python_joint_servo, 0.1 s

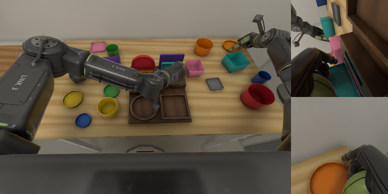R joints 62 45 -51 36 69 -37 40, 691 -521 23, 39 37 -84, 69 -72 0, 72, tips 15 -12 123, 15 106 124, 6 44 75, -10 40 66, -22 39 60. L joints 81 10 -108 109 4 -58 23, 473 -126 63, 86 1 -52, 0 100 1, 71, tips 15 12 123, 15 -105 124, 6 -44 74, -10 -40 66, -21 -39 59. Torso joints 408. Base. Head -1 61. Camera 90 -4 509, 49 0 -87, -1 -100 0
right.servo_j([1.086, 0.786, -0.892, 0.621, 1.208, -0.639, 0.695])
right.gripper.move(0.072)
right.move_thumb(0.015, -0.012, 0.123)
right.move_index(0.015, 0.106, 0.124)
right.move_middle(0.006, 0.044, 0.075)
right.move_ring(-0.010, 0.040, 0.066)
right.move_little(-0.022, 0.039, 0.060)
left.servo_j([1.419, 0.182, -1.890, 1.905, 0.077, -1.007, 0.403])
left.gripper.move(0.071)
left.move_thumb(0.015, 0.012, 0.123)
left.move_index(0.015, -0.105, 0.124)
left.move_middle(0.006, -0.044, 0.074)
left.move_ring(-0.010, -0.040, 0.066)
left.move_little(-0.021, -0.039, 0.059)
torso.move(0.408)
base.move(0.000, 0.000, 0.000)
head.move(-0.013, 1.061)

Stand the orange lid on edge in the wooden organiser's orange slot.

right.servo_j([1.076, 0.771, -0.884, 0.593, 1.217, -0.620, 0.670])
right.gripper.move(0.062)
right.move_thumb(0.015, -0.001, 0.124)
right.move_index(0.015, 0.095, 0.125)
right.move_little(-0.021, 0.038, 0.060)
left.gripper.move(0.070)
left.move_thumb(0.015, 0.011, 0.123)
left.move_middle(0.006, -0.043, 0.074)
head.move(-0.011, 1.060)
